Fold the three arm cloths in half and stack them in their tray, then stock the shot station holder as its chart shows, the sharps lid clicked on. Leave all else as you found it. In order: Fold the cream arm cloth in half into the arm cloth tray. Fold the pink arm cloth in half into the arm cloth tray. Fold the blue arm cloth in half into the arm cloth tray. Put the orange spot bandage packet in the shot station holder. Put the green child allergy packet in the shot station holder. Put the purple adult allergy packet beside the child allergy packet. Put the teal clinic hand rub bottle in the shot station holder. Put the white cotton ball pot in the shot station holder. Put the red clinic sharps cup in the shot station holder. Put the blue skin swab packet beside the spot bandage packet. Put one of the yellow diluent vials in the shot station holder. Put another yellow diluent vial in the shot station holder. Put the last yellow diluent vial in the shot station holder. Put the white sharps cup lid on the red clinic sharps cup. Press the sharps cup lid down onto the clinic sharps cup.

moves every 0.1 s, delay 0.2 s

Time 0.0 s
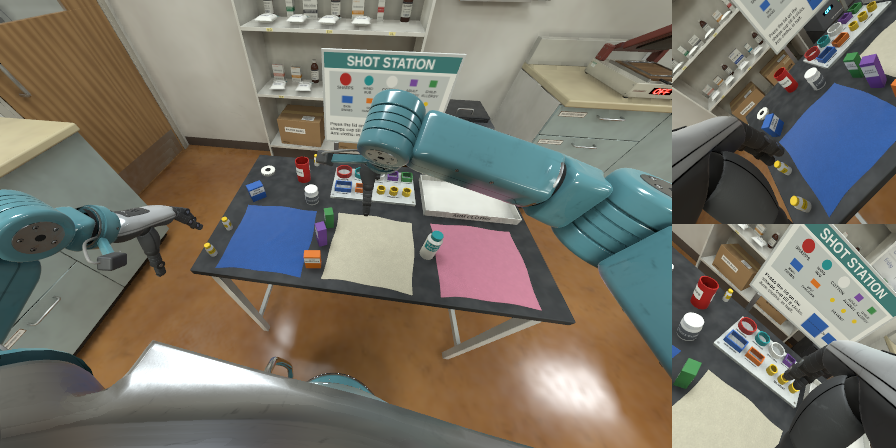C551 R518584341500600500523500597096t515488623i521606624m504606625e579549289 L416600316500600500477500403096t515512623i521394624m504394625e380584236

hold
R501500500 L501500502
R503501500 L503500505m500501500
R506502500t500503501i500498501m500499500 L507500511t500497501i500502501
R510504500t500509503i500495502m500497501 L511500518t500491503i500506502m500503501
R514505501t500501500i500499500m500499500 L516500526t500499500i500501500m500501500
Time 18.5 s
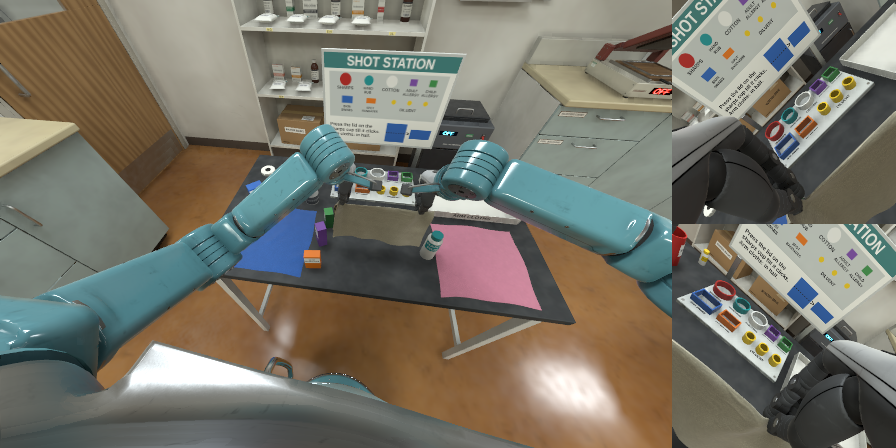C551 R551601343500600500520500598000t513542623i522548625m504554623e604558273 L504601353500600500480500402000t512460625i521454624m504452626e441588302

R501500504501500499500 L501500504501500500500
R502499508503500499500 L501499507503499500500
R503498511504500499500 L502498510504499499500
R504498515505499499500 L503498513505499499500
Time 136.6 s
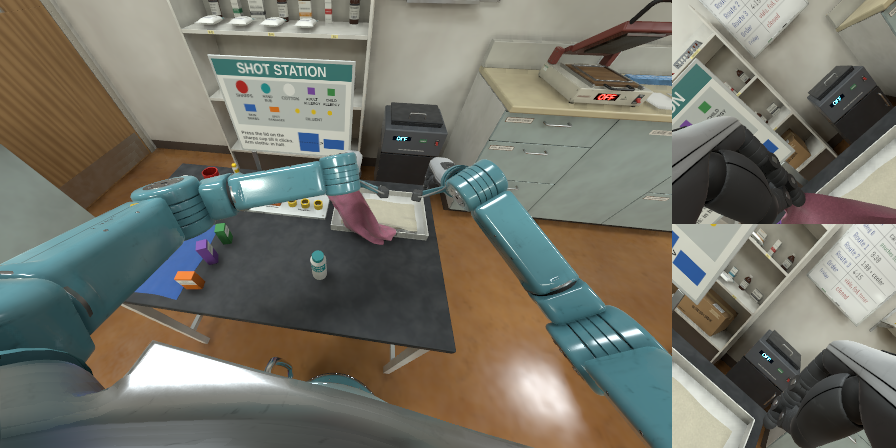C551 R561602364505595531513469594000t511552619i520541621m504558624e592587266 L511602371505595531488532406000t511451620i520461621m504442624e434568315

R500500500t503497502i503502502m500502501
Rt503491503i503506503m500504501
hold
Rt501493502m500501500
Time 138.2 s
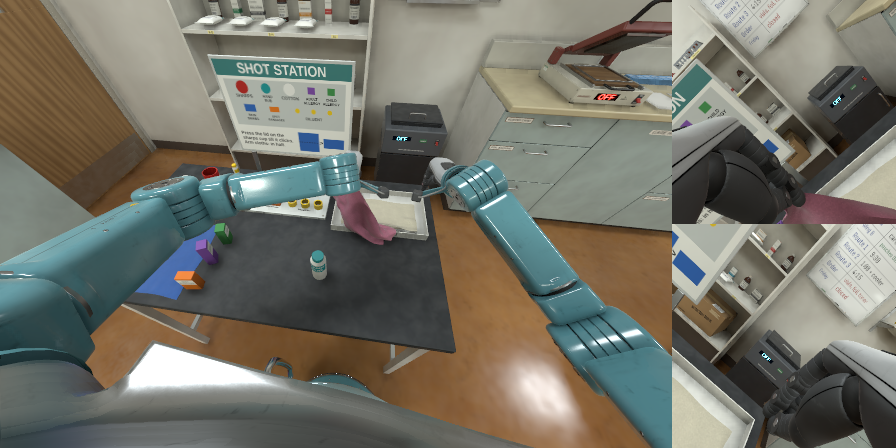C551 R561602364504595531513469594000t513542624i523551626m504553626e592587266 L511602371505595531488532406000t511451620i520461621m504442624e434568315

Rt502512495i498492496m500497498
Rt502502499i500499500m500499499
Rt503498501i503502501m500499500
hold
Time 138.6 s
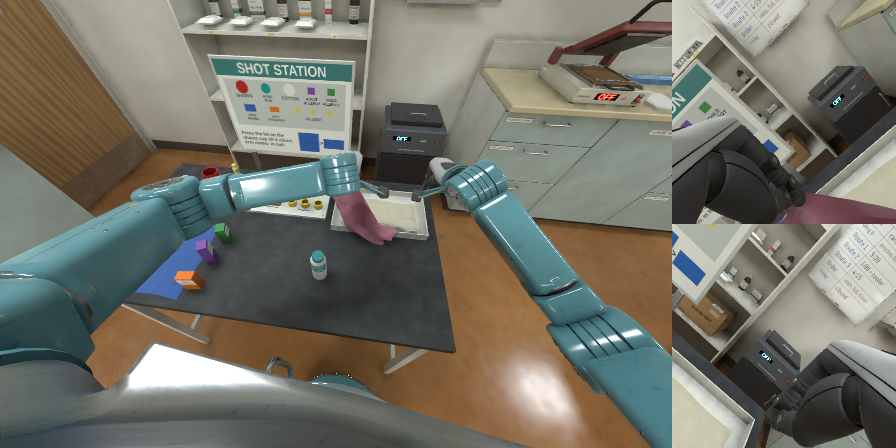C551 R561602364504595531513469594000t511547622i520547624m504554625e592587266 L511602371505595531488532406000t511451620i520461621m504442624e434568315

Rt501499500
hold
hold
Rt501500500i501502501
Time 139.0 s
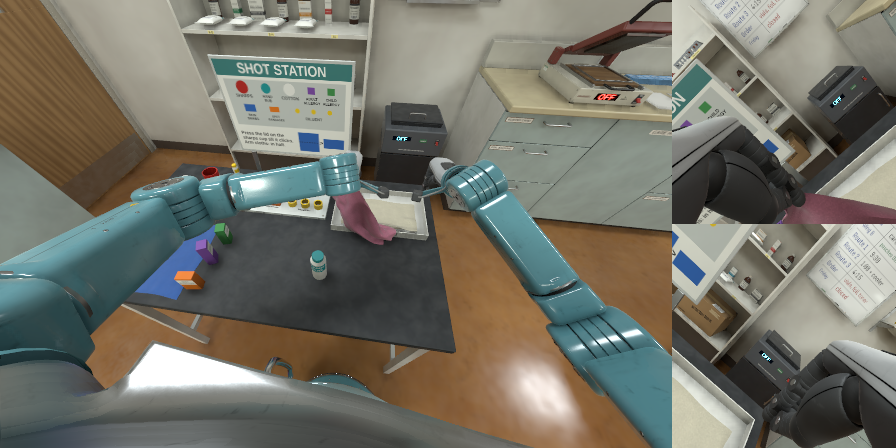C551 R561602364504595531513469594000t512545623i523547625m504554626e592587266 L511602371505595531488532406000t511451620i520461621m504442624e434568315

R500500499500500501500 L500499500
R500501498500500502500t501498500i502504501m500500499 L501498499
R501501498499500502500t501495501i501505502m500501500 L501497498
R501501497499500503500t500491501i501509501m500503500 L502496498
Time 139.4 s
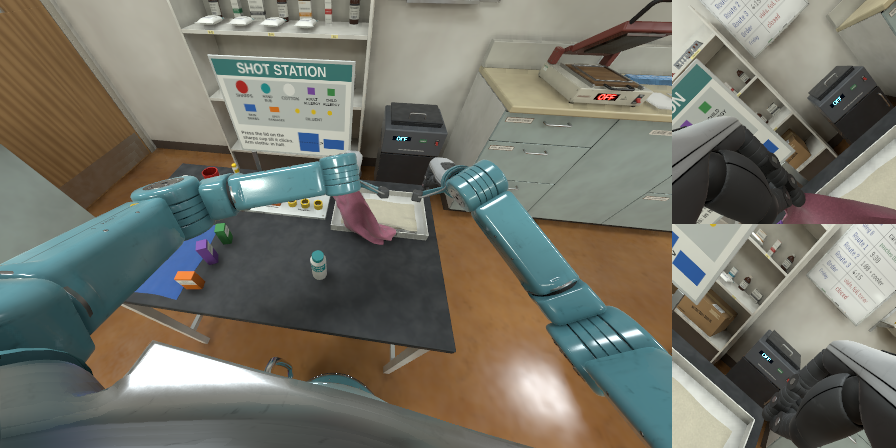C551 R561602364504595531513469594000t512545622i523548625m504554626e592587266 L511602371505595531488532406000t511451620i520461621m504442624e434568315

R501501497499500504500t500493501i500507501 L502495498
R501503496499500505500t501493501i499507500m500504500 L503494497
R501503495499500505500t501496501i499503500 L503494496
R501503494499500506500t501496500i499504499m500504500 L503493496501500500500
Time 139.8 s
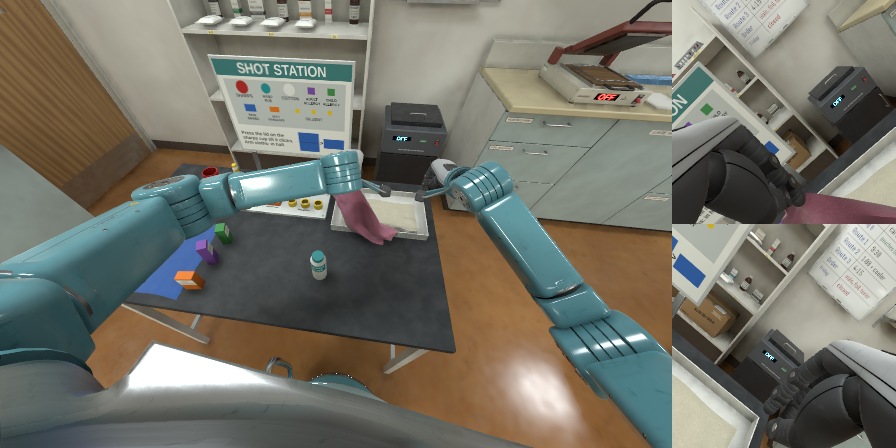C551 R561603363500595530515470594003t512538623i524556626m504556625e593587265 L512600370505595531488532406000t511451620i520461621m504442624e434568315

R502502493499500507500t501498500i499502499 L503492496
R502503493499500507500t501496500i499505500m500504500 L504490495
R502503493499500508500i499503500 L504490495
R502503493499500508500t501495501i499505500m500505500 L504490495
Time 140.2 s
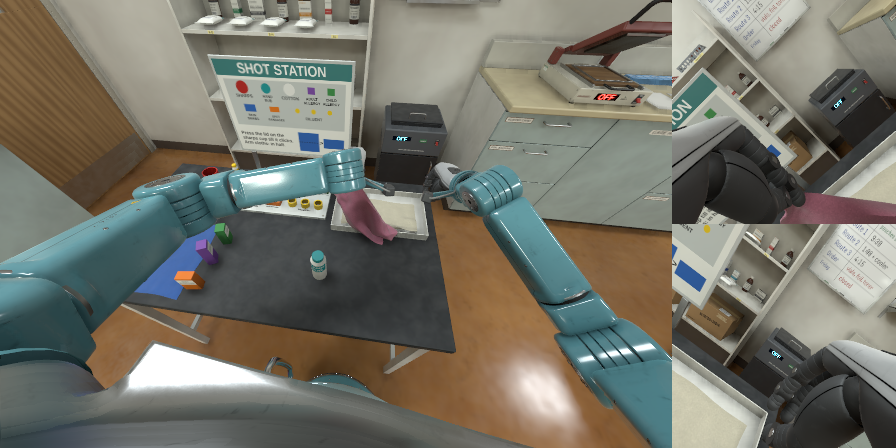C551 R562604360492595529517473595012t514533624i523560625m504561625e595589262 L513598369505595532488533406000t511451620i520461621m504442624e435567315

R502504492499500508500t501497501i499502500m500503500 L504491495501500500500
R502504492499500508500t501495500i499505500m500505500 L504491495
R502504492499500508500t500498500i500502500m500502500 L504491495
R502503493499500508500t500494500i500506500m500505500 L504490495
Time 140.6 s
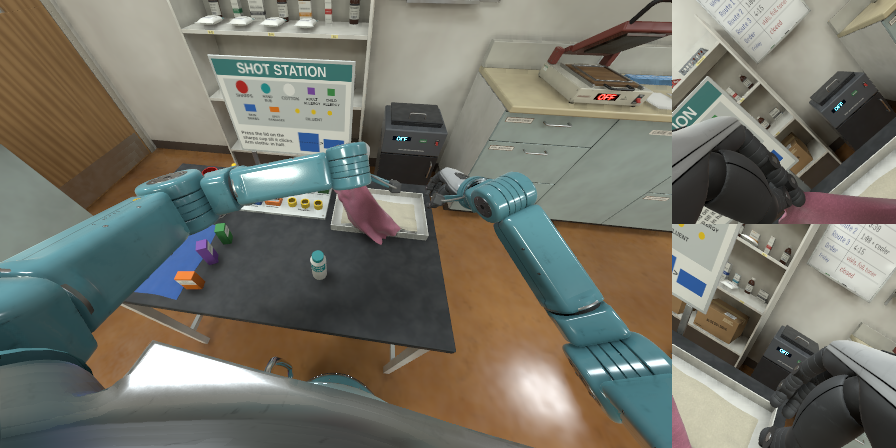C551 R562605357481594527520476595022t515529625i521565625m504565625e597590259 L514593367505594533488533406000t511451620i520461621m504442624e437566316

R502504493498500508500t500498500i500502500m500502500 L504490495
R501504493498500508500t500494500i500506500m500506500 L503491494501500500500
R500505492499500508500t500498500i500501500m500502500 L502492494
R500506492499499508500t500495500i500504500m500504500 L502492494
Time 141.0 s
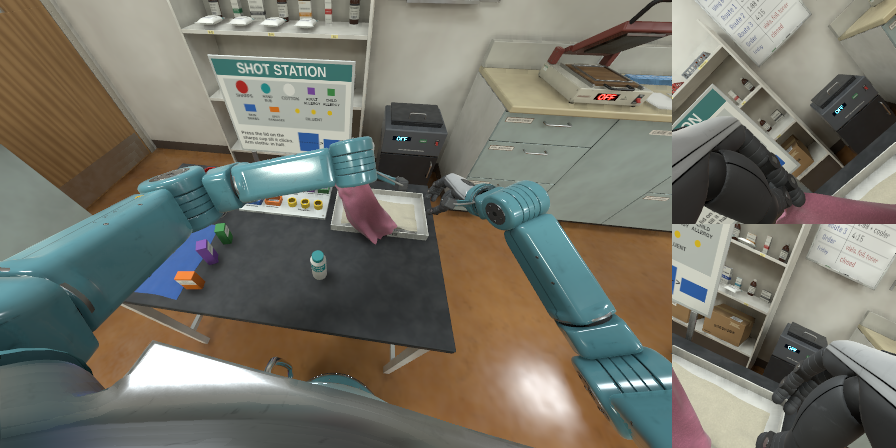C551 R562607354470592526522481595031t515524624i521570626m504570625e598592255 L516589364505594533488533407000t511451620i520461621m504442624e438565316

R500506493499499508500i500503500 L501492494
R500506493499499508500 L500494493e499495502
R499506493500500508500m500501500 L499495492501501500500
R498508493500499508500i500501500m500501500 L498495492
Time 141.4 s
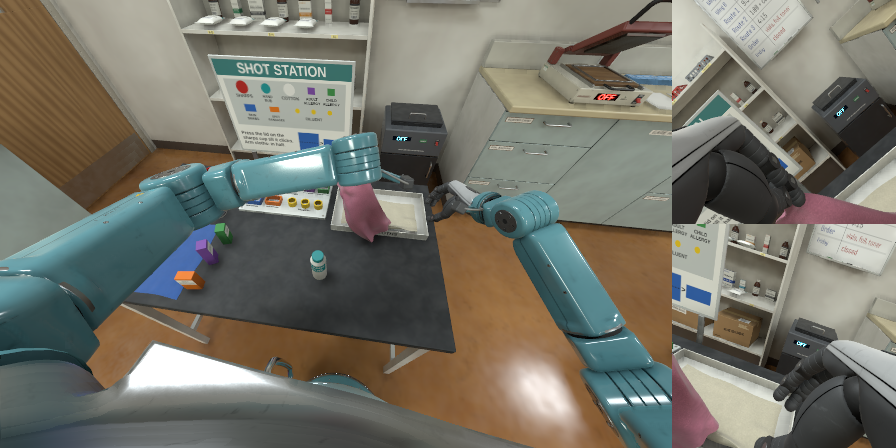C551 R562609351459588524524485596040t515519624i521574626m504574625e600593251 L517586362505594534488534407000t511451620i520461621m504442624e439564317

R498508493499499508500t500499500 L498494492
R499508493499499508500 L498494492
R499508493499499508500m500501500 L498495492
R498508493500499508500 L498495492500501500500
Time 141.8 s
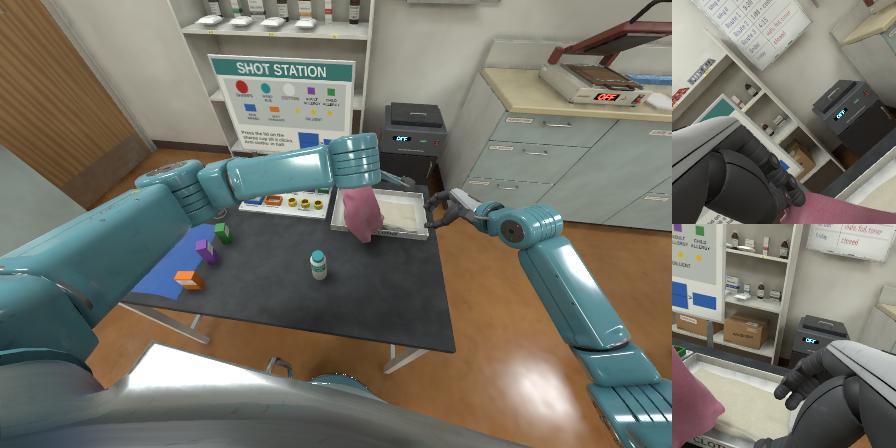C551 R561611348449583523524488596042t515518624i521576626m504576626e600595246 L516584359505594535487535407000t511451620i520461621m504442624e438563317

R498508493500499508500t501499500i500501500 L498495492501501500500
R498508493499499508500 L498495492
R498508493499499508500 L499495491
R498508493500499508500t500499500 L499495492
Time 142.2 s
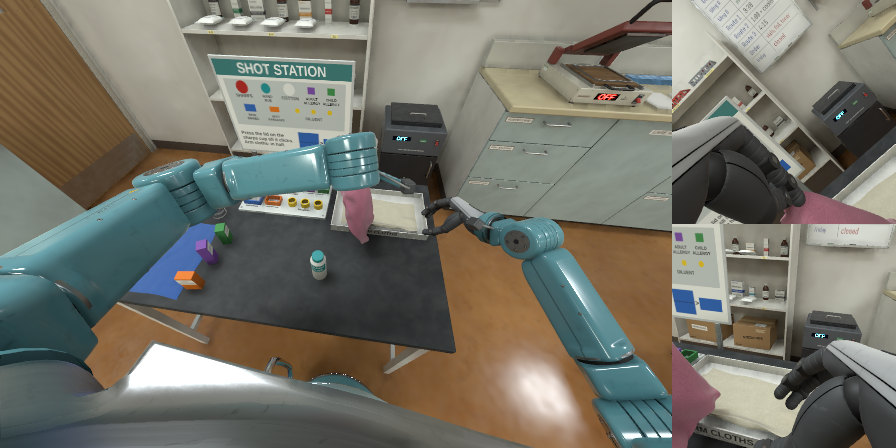C551 R560614345440577522524491597043t515518624i521576626m504576626e601596242 L516582356506594535486535408000t511451620i520461621m504442624e438562317

R498508493500499508500m500501500 L499495492500501500500
R498508493499499507500 L498495492
R498507493499500507500 L498495492501501500500
R499506494500500507500 L498496493
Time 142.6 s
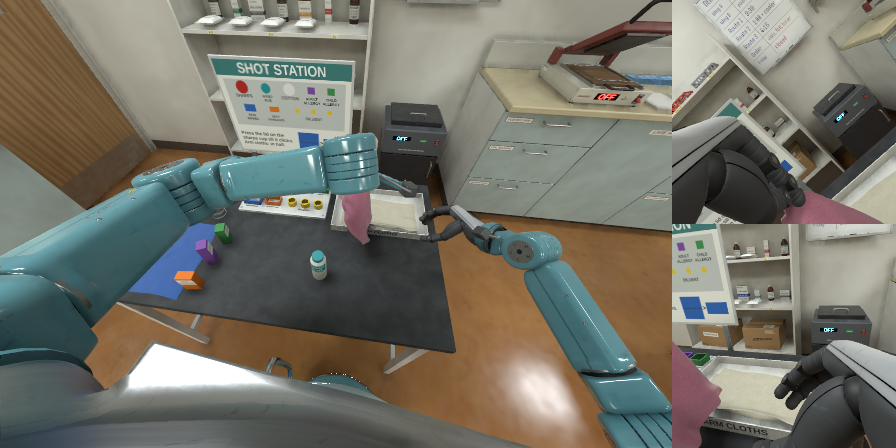C551 R559617342430569520523495597045t515517624i521577626m504577626e601598238 L515579352506593536486536408000t511451620i520461621m504442624e437562317

R499505495500499506500i500501500 L499496494
R499506496500499505500 L499497495
R499505497500500504500 L499497496
R498503497500500503500 L499498497
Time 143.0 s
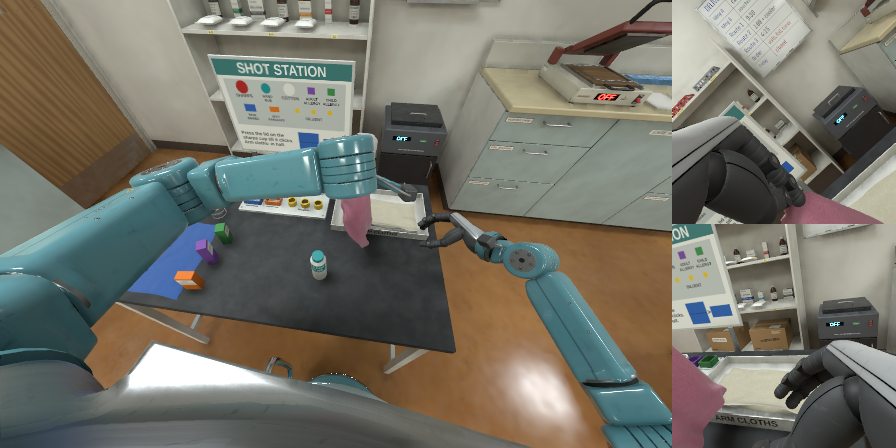C551 R558620339424562519523498597045t515517624i521577626m504577626e601599235 L514577349506593537485537408000t511451620i520461621m504442624e437562317

R499502497500499503500 L499498497
R499502498
R500502499
hold
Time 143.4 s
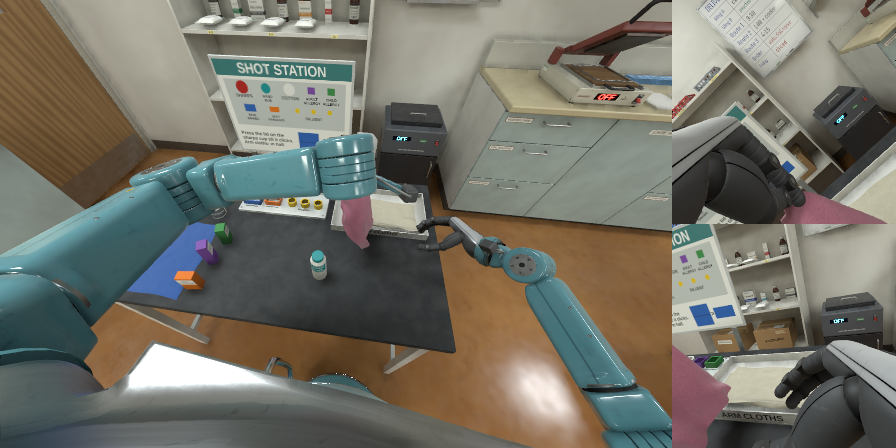C551 R557621338421558518522499598046t515517624i521577626m504577626e601599234 L514577347506593537485537408000t511451620i520461621m504442624e437562317

L500500499
hold
hold
hold
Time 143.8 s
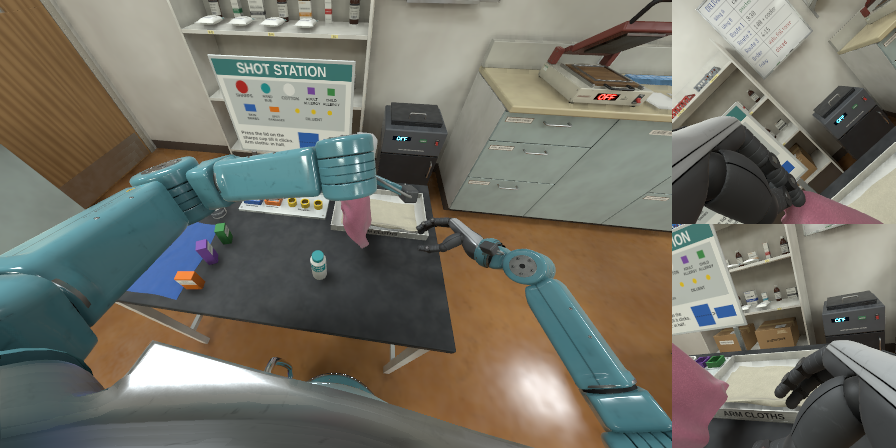C551 R557622338420558518522500598046t515517624i521577626m504577626e600599233 L514576347506593537485537408000t511451620i520461621m504442624e437562317

hold
hold
hold
hold
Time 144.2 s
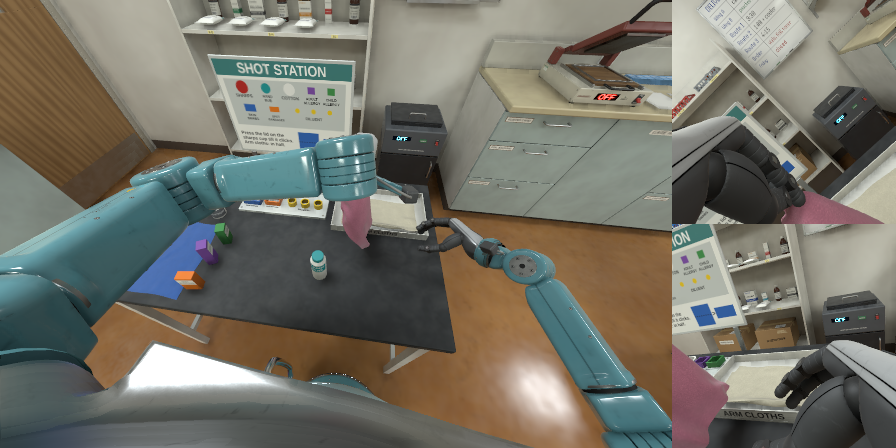C551 R557622338420558518522500598046t515517624i521577626m504577626e600599233 L514576347506593537485537408000t511451620i520461621m504442624e437562317

hold
L500500500501501500500
hold
L500500500500502500500
L500499500499503500500
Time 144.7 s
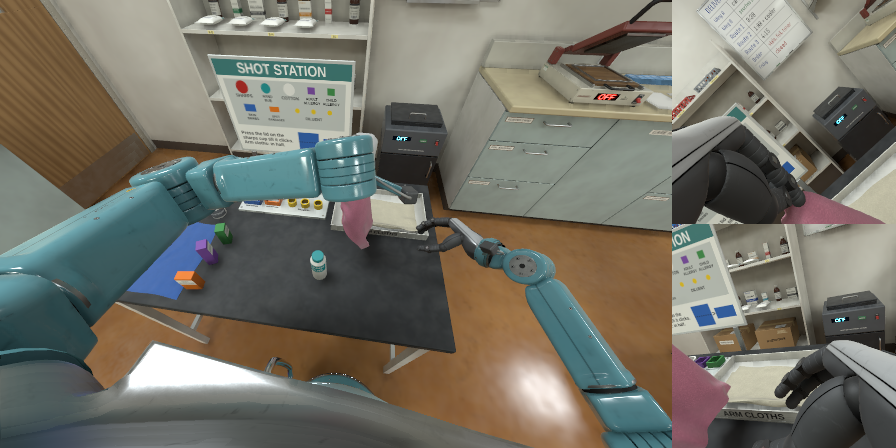C551 R557622338420558518522500598046t515517624i521577626m504577626e600599233 L514576347506593537484538409000t511451620i520461621m504442624e437562317

L499499500500503500500e494496501
L499500500500504500500
L499500500500505500500
L499500500500505501500
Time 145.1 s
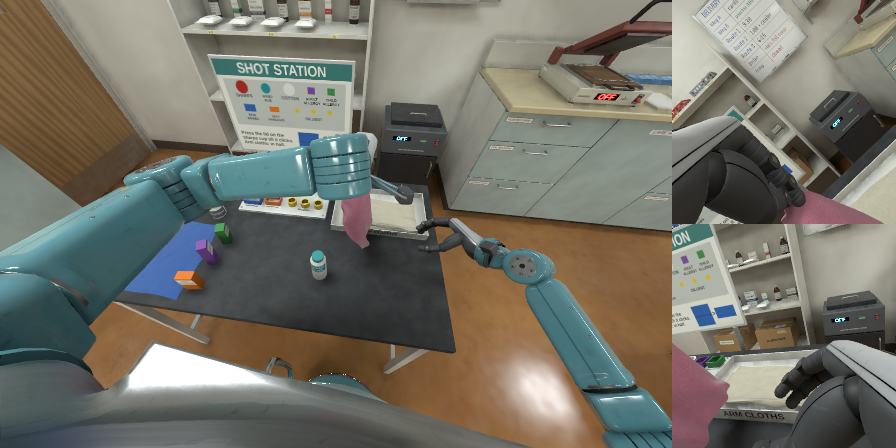C551 R557622338420558518522500598046t515517624i521577626m504577626e600599233 L514576347508593537481538409000t511451620i520461621m504442624e436561318

L499499500499506501500
L500499499499507500500
L499499500500508500500
L499500500500509501500
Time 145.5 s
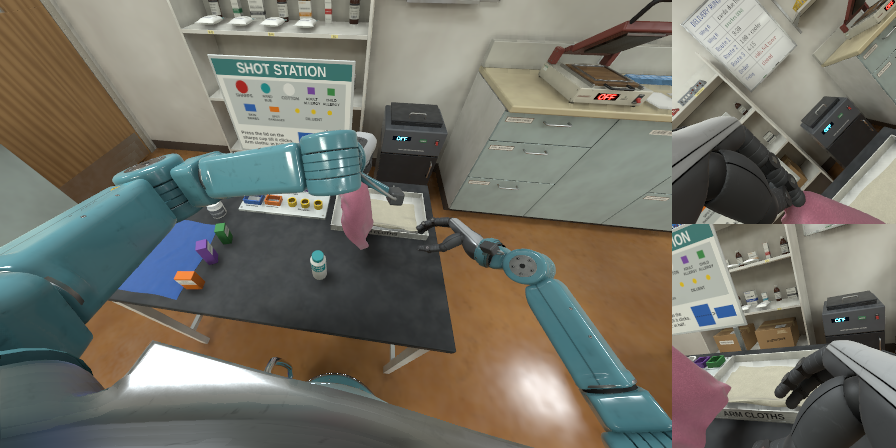C551 R557622338420558518522500598046t515517624i521577626m504577626e600599233 L513576347510593535473536411000t511451620i520461621m504442624e432560317

L499500500499510501500
L499500499499511500500
L498499499499511500500
L498499500500511500500
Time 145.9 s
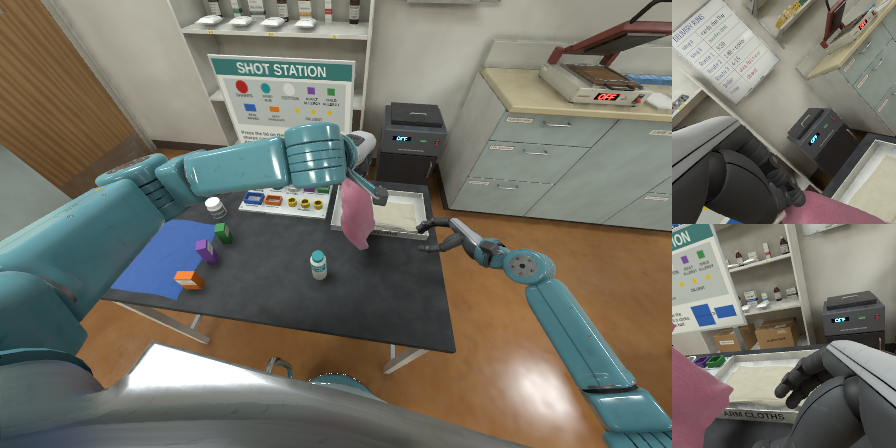C551 R557622338420558518522500598046t515517624i521577626m504577626e600599233 L513576347513593534463536415000t511451620i520461621m504442624e427560317

L499499500500511501500
L499499500499512501500
L499499500499512500500
L498499500499511500500e486493497
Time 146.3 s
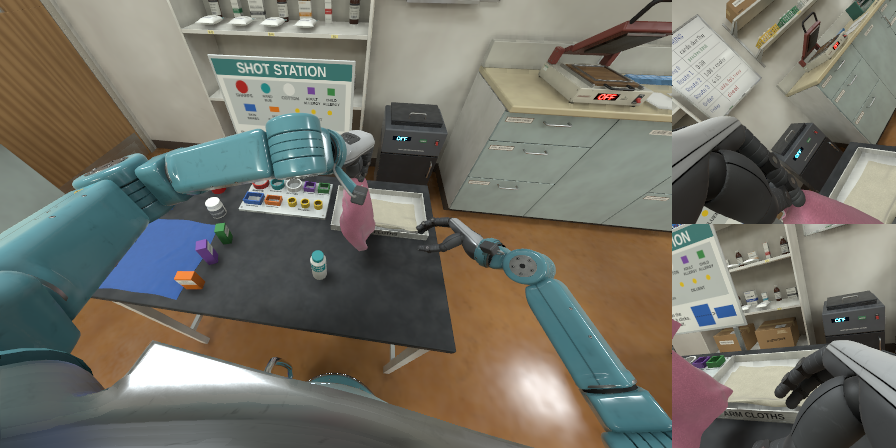C551 R557622338420558518522500598046t515517624i521577626m504577626e601599233 L513576346518594530447535423000t511451620i520461621m504442624e421559315

L499499499499511501500
L499499500500511501500
L499499500500511501500
L499499500499512500500
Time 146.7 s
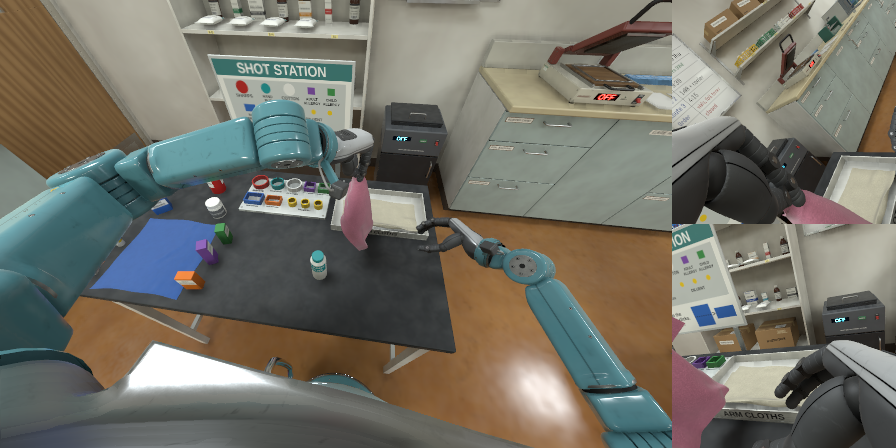C551 R557622338420558518522499598046t515517624i521577626m504577626e601599233 L513575346522594526435533432000t511451620i520461621m504442624e416557314

L499499500499512500500
L498500500499511501500
L499499500500511501500
L499499500500511501500
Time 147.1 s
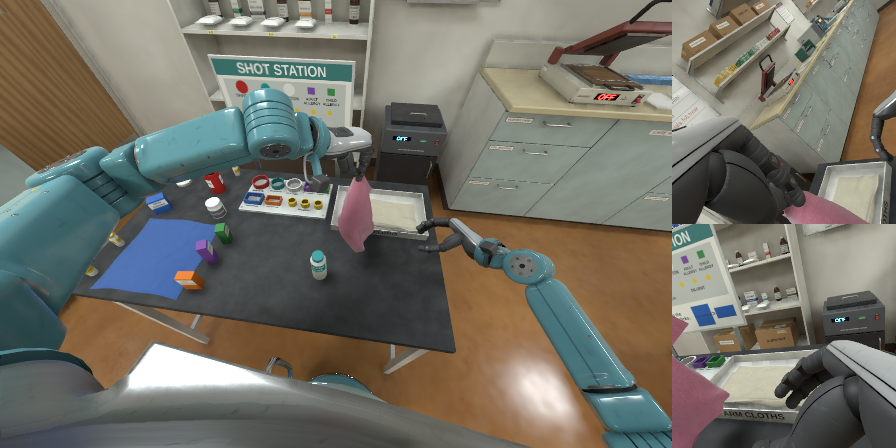C551 R557622338420558518522500598046t515517624i521577626m504577626e600599233 L512575346525595521424532444000t511451620i520461621m504442624e412555313

L499499500499511500500m500509496
L499500500499511501500i498513492
L499500500500512501500
L499499500500512501500
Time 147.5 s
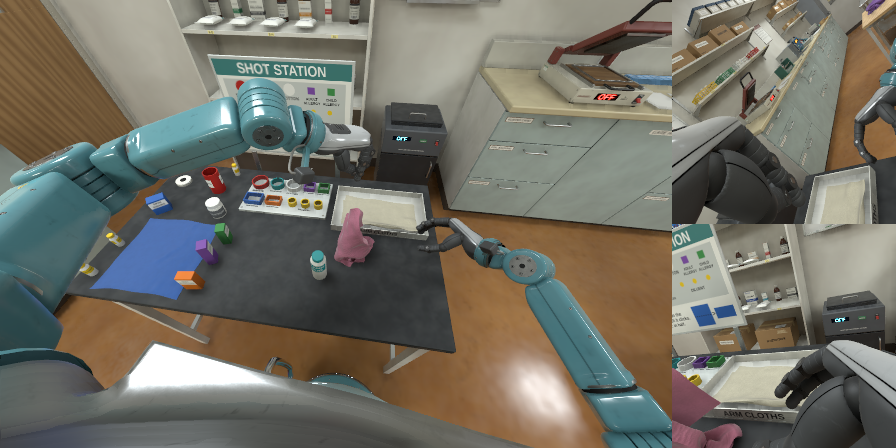C551 R557622338420558518522500598046t515517624i521577626m504577626e600599233 L512575345527595516416531456000t511450619i520461621m504444623e409554313

L499499500499511501500i499510493m501507497
L499499500499511501500
L499499499499512500500
L499499499499512500500t506487494i500506497m500505498
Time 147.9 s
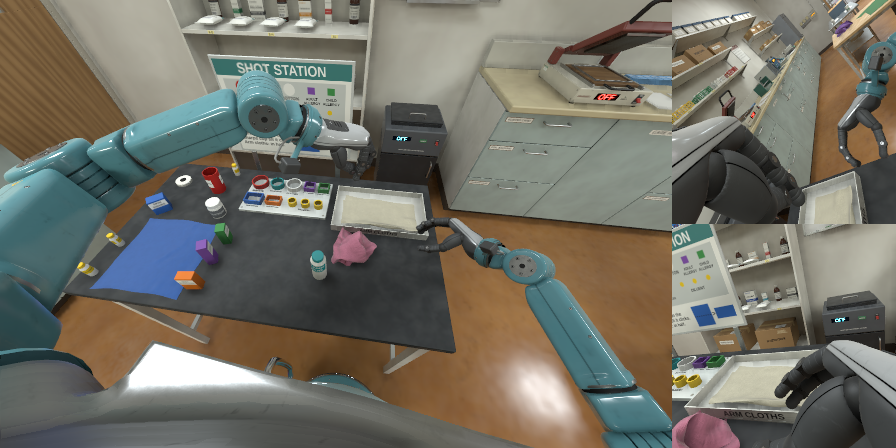C551 R557622338420558518522500598046t515517624i521577626m504577626e601599233 L511575345527596511409529471000t511449619i520461621m504443624e409552313

L499500500499511501500t505494498i501501500m500502499
L500500500500511501500t503508505i503489505m500502502
L500500500500511501500t502507504
L499500500499511501500i502492503m500504501
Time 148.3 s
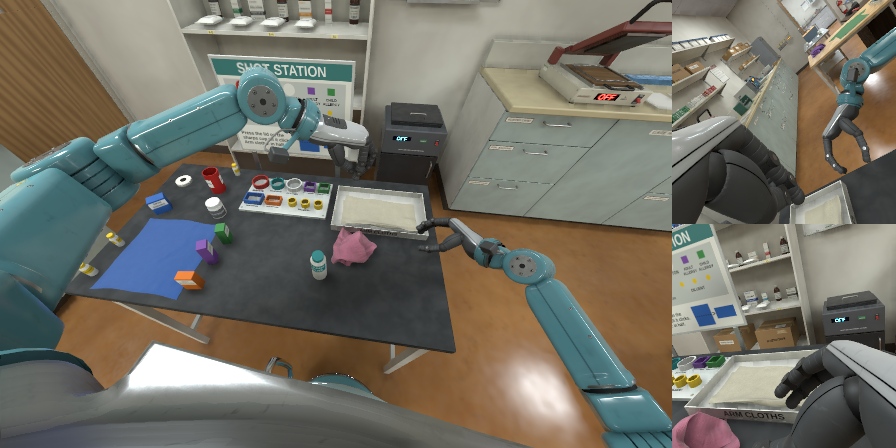C551 R557622338420558518522500598046t515517624i521577626m504577626e601599233 L511574345528596505405529486000t511450619i521459622m504442624e410552313

L499500500499510501500t502506502
L500500500500509501500t502504501i501498501m500502499
L500499500500508501500e506497503
L499499500500508501500t501501500m500501499
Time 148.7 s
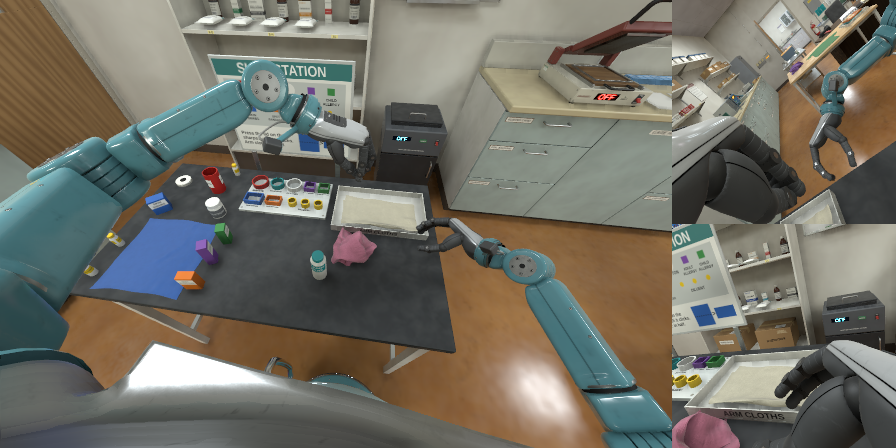C551 R557622338420558518522500598046t515517624i521577626m504577626e601599233 L511574344528596500404528501000t512454622i523451625m504445627e413553314

L499499500499507500500t501500500
L500500499499506500500i500501500m500502499
L500500499500505500500
L500500500500504500500
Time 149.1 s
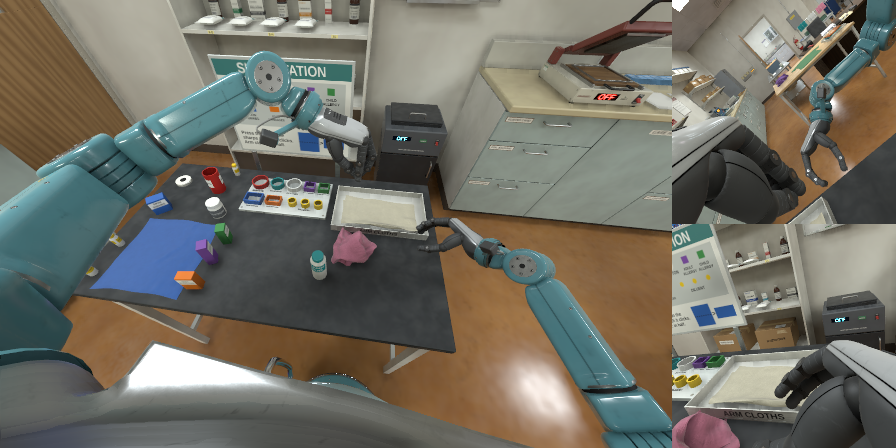C551 R557622338420558518522500598046t515517624i521577626m504577626e600599233 L511574344527596497404527511000t512455622i523451625m504445626e416552316

L500500500500503501500
L500500500500503501500
hold
L500500500500501500500
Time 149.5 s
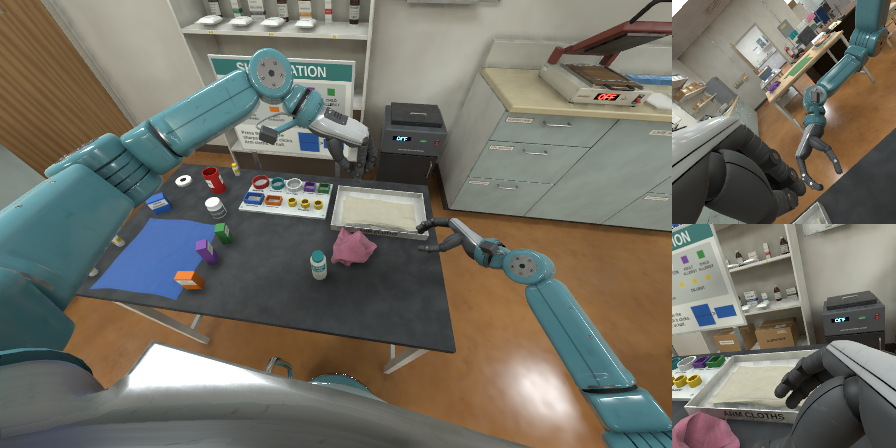C551 R557622338420558518522500598046t515517624i521577626m504577626e600599233 L511574344526596495405526517000t512455622i523452625m504446626e418553316

L500500500
hold
Li499501500
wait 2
L499501500t502499500
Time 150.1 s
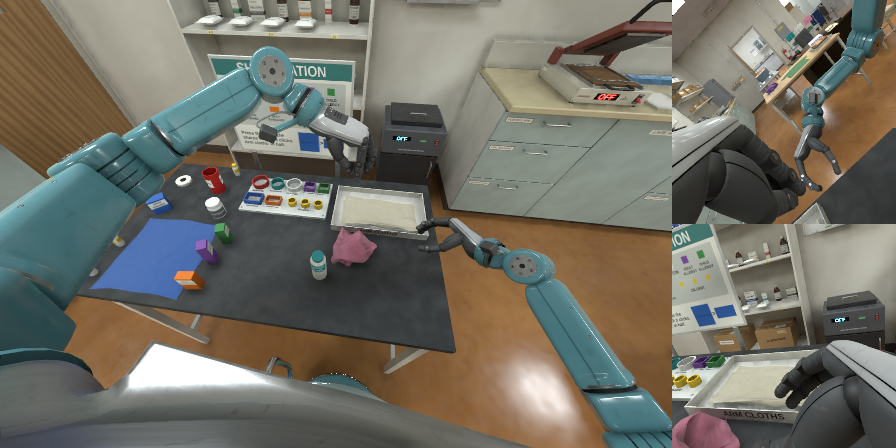C551 R557622338420558518522500598046t515517624i521577626m504577626e600599233 L511574344526596495405526518000t512455622i523452625m504446626e419552316

R499500500499500499500 L499502500500499500500
R498499500499500498500 L498503500499497501500
R498499501500499496500 L497504501499495501500i501500500
R497499501499499495500 L496506501500493501500t501501500i501498500m500501499
R496499501499499494500i500499500 L496508501500492502500t501504501i501496502m500500499
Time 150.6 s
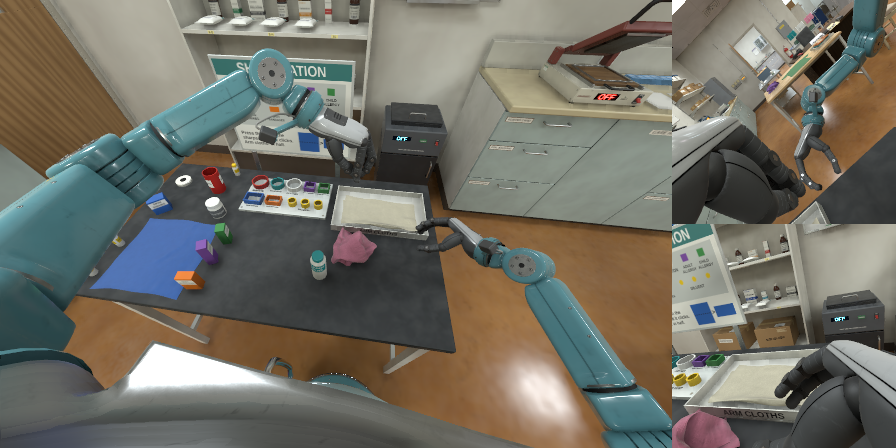C551 R557621338421559518522500598046t515517624i521577626m504577626e601599234 L510574344526597495405526516000t512455622i523452625m504446626e418553316

R495498501499499493500 L495510501499491502500t501508501i500495501m500497500
R495498501499498491500t500501500m500499500 L494511501499489502500t501505501i500493501m500499500
R494497501499498489500 L493513501499487503500t501506501i500491501m500496500
R493497501498498489500i500499500 L492515501499486503500i499494500m500498500
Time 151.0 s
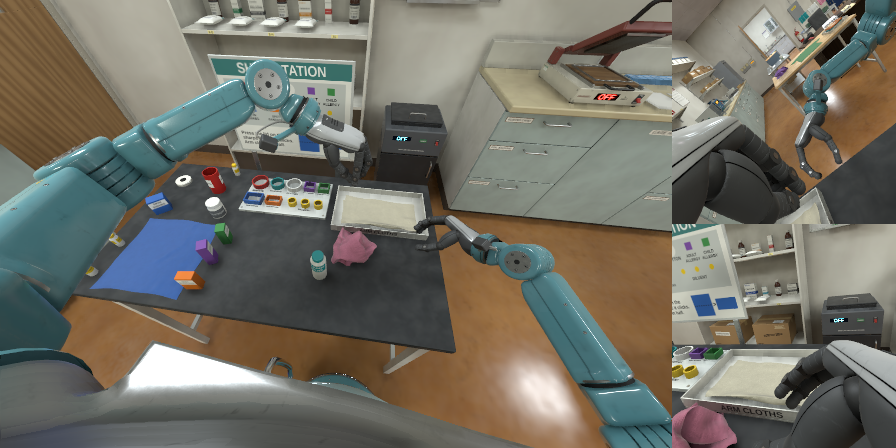C551 R555621338426566516520499598045t515517624i521577626m504577626e601599236 L508578345524597497403524505000t512459623i523450626m504445625e414553315

R493497502498498488500 L492515502498485503500t501505500i499495500m500496500
R492498502498498487500m500499500 L491516502498485503500t501502500e488497495
R492498502498498487500t500501500i500499500 L491516502499484503500t501504500i499496500m500496500
R492497502498498487500 L491516502499484504500
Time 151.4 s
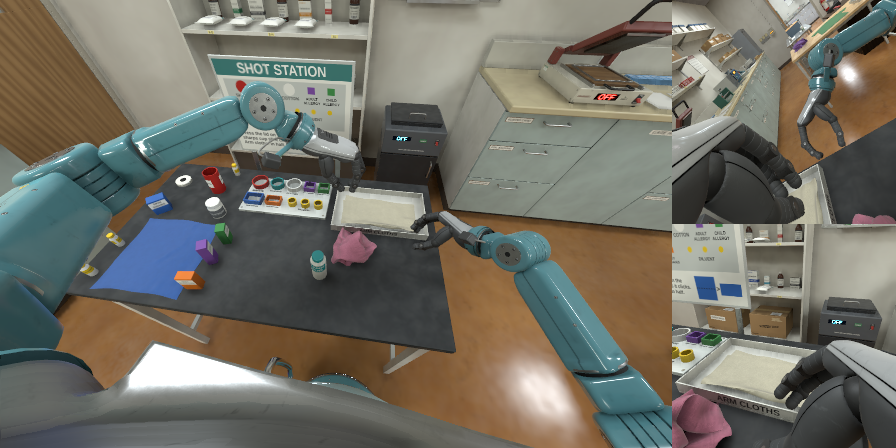C551 R553621338437577512517499598044t515517624i521576626m504576626e600598240 L505584345520598499403520485008t513465624i522442626m504442625e409554312

R492497502498498487500t500501500m500499500 L492516502498484504500t501504501i499496499m500496500
R492498502499498487500i500499500 L492516502498484504500
R492498502498498487500t500504499i500496499m500498499 L491516502499484503500t501504501i500496500m500496500
R492498501498498487500t500502500i500499500m500499500 L491517502499484503500
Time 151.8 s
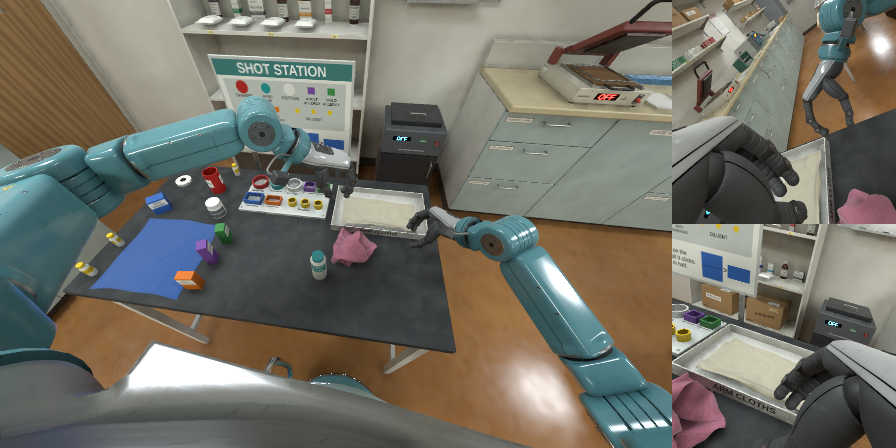C551 R551620339453588508514498599042t515518624i521575626m504575626e598597246 L501590346514599501408514463016t514469624i521438626m504437625e405553311

R492497502498498488500t500503500i500498500m500498500 L491517502498484504500t500504500i500497500m500497500
R491498502498497488500t500499500i500501500m501500500 L492516502498484504500t500502500
R492499502498498488500t499500500 L492515502499485503500t500503500i500497500m500497500
R492499501498498488500i499500500m500499500 L492515501499485503500
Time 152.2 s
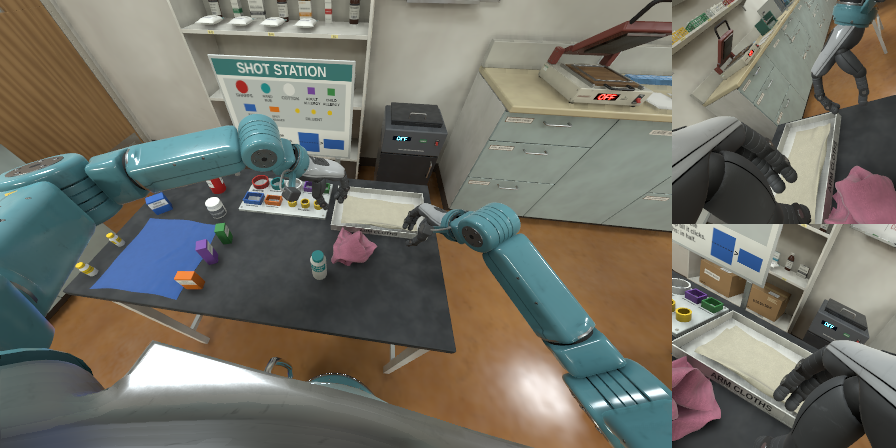C551 R548620339468594505511498599038t516520624i521573625m504574625e596595252 L498597347510599502417509445023t515472625i521434625m504434625e404555309

R493499501499498489500i500499500m500499500 L493514501499487503500t500503500i500497500m500497500
R494499501499498490500i500501500m499500500e495493513 L494513501499488503500
R495499501499499492500i500499500m499500500 L495511501499490503500t500503500i500498500m500498500
R495498501499499493500m500499500 L496508501499491502500i500498500
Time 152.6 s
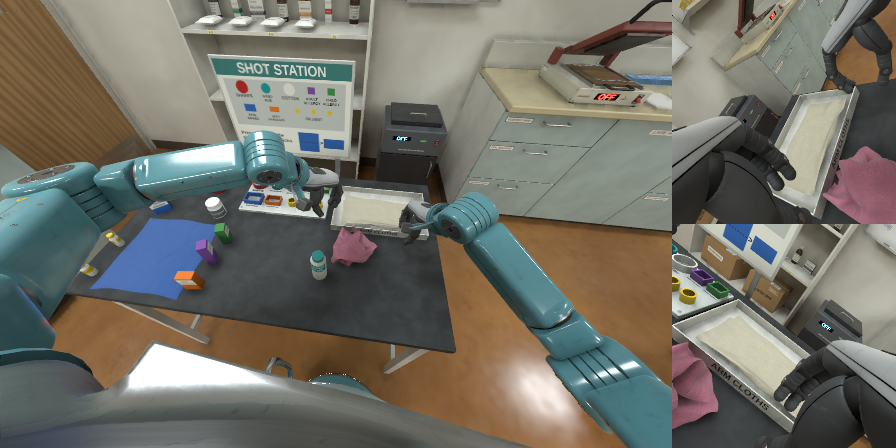C551 R545619340486599502508499600037t515520624i521573625m504573625e592594258 L494604348504600501433504426030t515476625i521431625m504430625e405558309

R496499501499499495500i500499500m501500500 L496507501499493501500
R497499501499499496500 L497506501500495501500
R498501500499499497500 L498504501500497501500
L499502500500498501500
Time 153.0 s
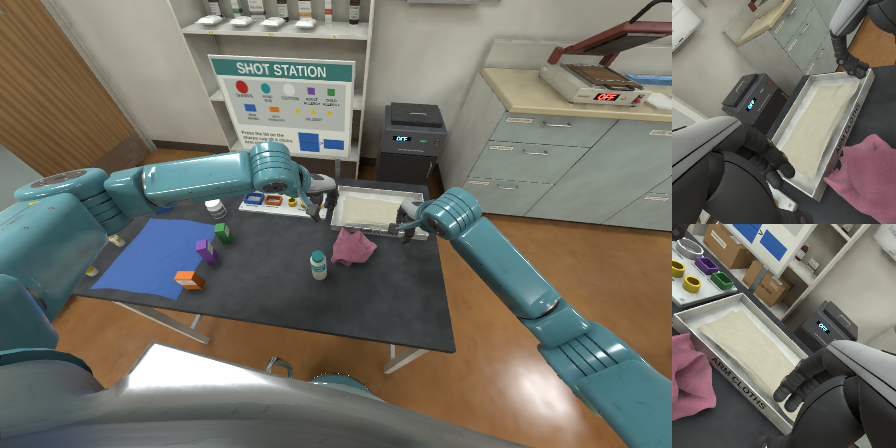C551 R544619341496600501506500600037t515520624i521572625m504573625e590592262 L492608348501600500443501418035t515478625i521428625m504428625e406561309

R500500500500500499500
hold
hold
R499500501500500501500
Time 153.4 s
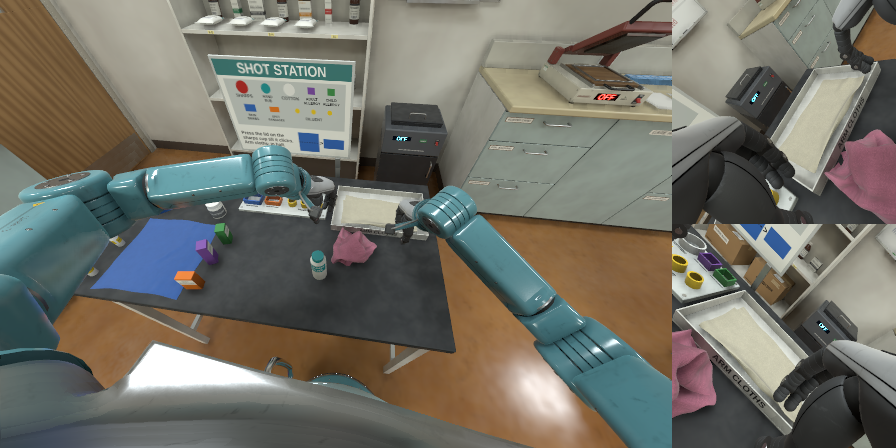C551 R543619340499600500505500600037t515520624i521572625m505573625e589591263 L491609348500600500446500416035t515478625i521428625m504428625e406561309

R499502502500499503500
R499504503500498505500
R499506505500498507500
R497507506500498511500
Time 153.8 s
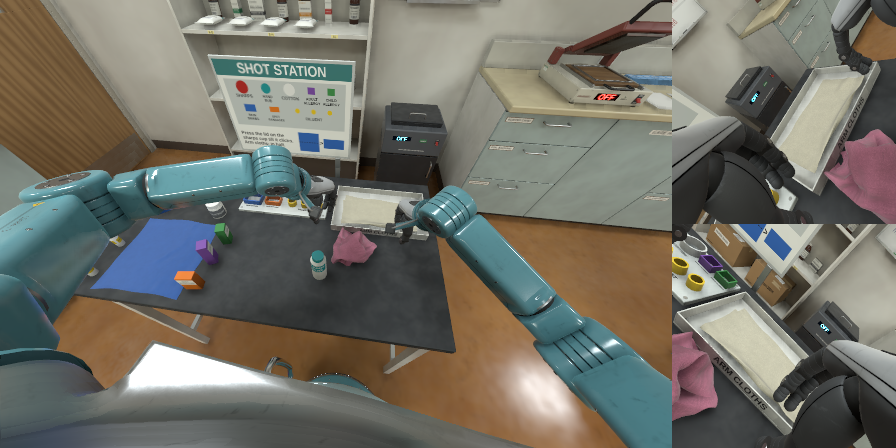C551 R543619341497600500504500600037t515520624i521572625m505573625e589591263 L491609348500600500446500416035t515478625i521428625m504428625e406561309

R497509507500497513500
R497510508500496514500
R497511509499496515500
R496512509499497515500
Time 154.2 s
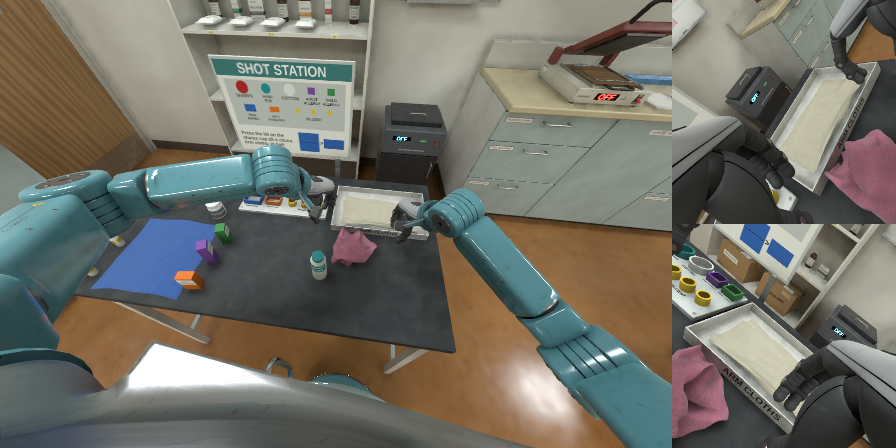C551 R541622344481598499500501600037t515520624i521572625m505573625e590593261 L491609348500600500446500416035t515478625i521428625m504428625e406561309

R496511509500497515500
R496511509500496516500
R496512509500496516500
R496512509500497515500
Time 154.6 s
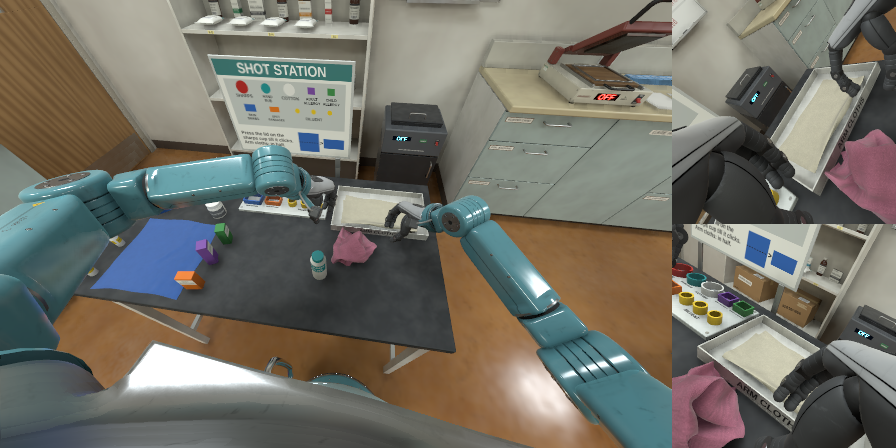C551 R539626347463593497495502600037t515520624i521572625m505573625e590594260 L491609348500600500446500416035t515478625i521428625m504428625e406561309

R496511509499497513500
R497509507499497511500
R498507506500498509500
R498505504501499506500
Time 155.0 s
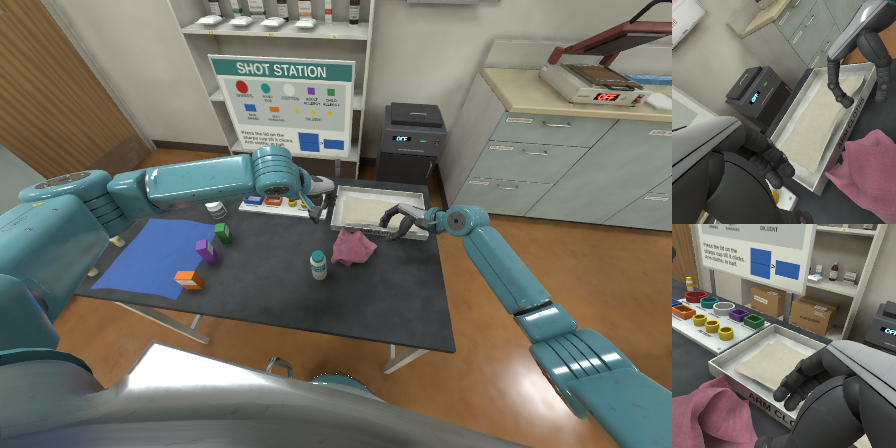C551 R536631351443582493489501599037t515520624i521572625m505573625e588594261 L491609348500600500446500416035t515478625i521428625m504428625e406561309

R499502502500499504500
R499501501
hold
hold
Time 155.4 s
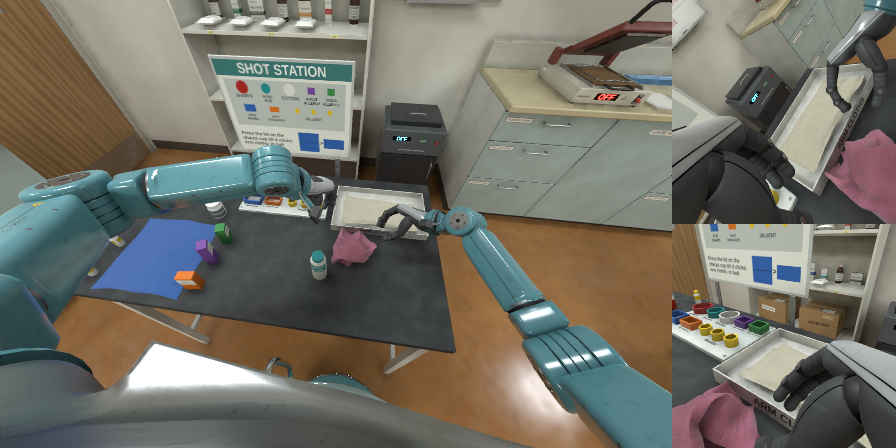C551 R535633352436577492487500599037t515520624i521572625m505573625e585594262 L491609348500600500446500416035t515478625i521428625m504428625e406561309

hold
L500501501500501500500
L501502501500502500500
L502504502500505500500
L503505503500508500500
L503507504500511500500
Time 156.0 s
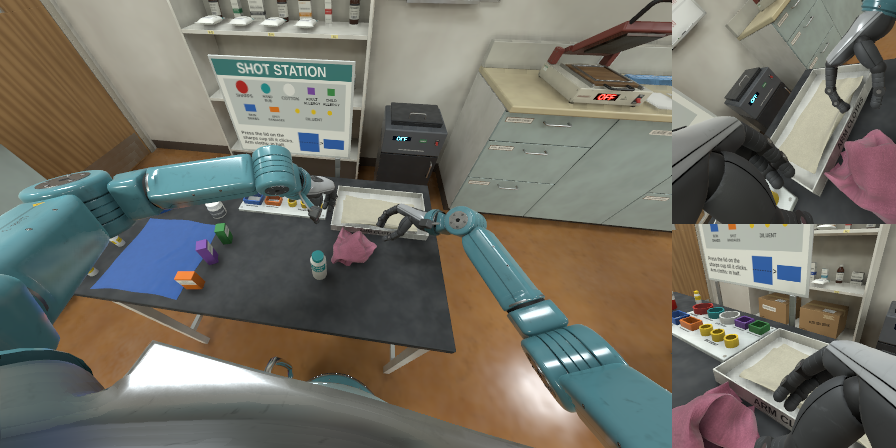C551 R535633352436577492487500599037t515520624i521572625m505573625e585594262 L491609349500600500445500417035t515478625i521428625m504428625e406561309

L504509504500513500500i500501500
L505510505500515500500
L506510505500516500500t500499500e503496503
L506510505500516500500
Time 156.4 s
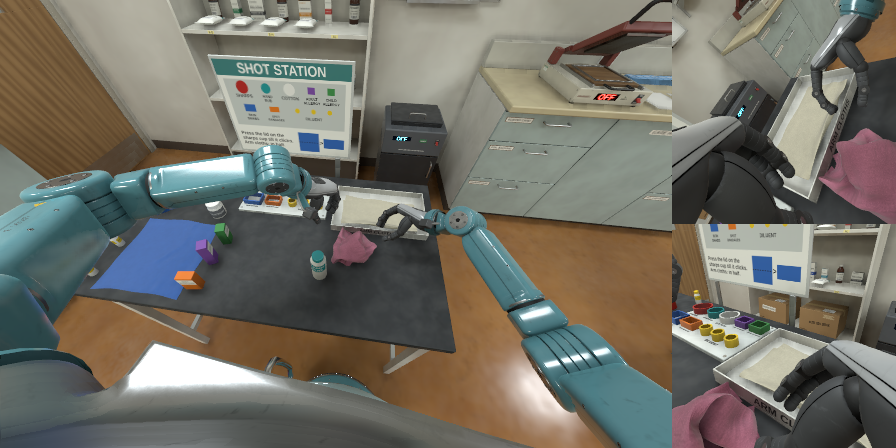C551 R535633352436577492487500599037t515520624i521572625m505573625e585594262 L493612350500600500433500426035t515478625i521428625m504428625e407561309

L505510505500515500500m500501500
L505510505500515500500
L505510505500516500500
L505510505500516500500
